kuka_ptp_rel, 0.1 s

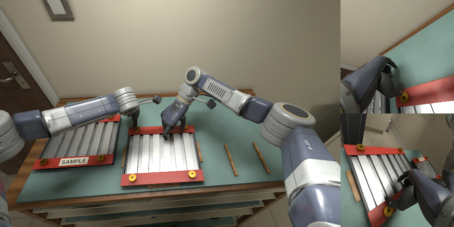R joints 17 76 -83 49 112 -89 -95, 522 -54 914, 0 0 -100, -57 82 0, 39, tips 22 13 124, 15 89 124, 6 43 74, -10 40 66, -21 39 60. L joints 25 82 -99 79 47 -67 76, 609 106 912, -1 1 -100, -98 -18 0, 38, tips 8 -13 123, 15 -89 124, 6 -43 74, -10 -40 66, -21 -39 60. Torso joints 594. Base. Camera 113 -5 1456, 69 -6 -72, -8 -100 0

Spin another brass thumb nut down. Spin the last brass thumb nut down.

R: PTP_REL {A1 -0.27, A2 0.16, A3 0.21, A4 -1.18, A5 -0.02, A6 -0.47, A7 -0.80}
R: GRIP(46.3)
R: SET_thumb({thumb_x -0.8, thumb_y -1.5, thumb_z -0.5})
L: PTP_REL {A1 -0.01, A2 -0.05, A3 0.01, A4 1.03, A5 -0.39, A6 -0.71, A7 0.83}
L: GRIP(44.0)
L: SET_thumb({thumb_x 1.1, thumb_y 1.1, thumb_z -0.1})
SET_base({forward 0.3, left 0.3, turn_left 0.04})
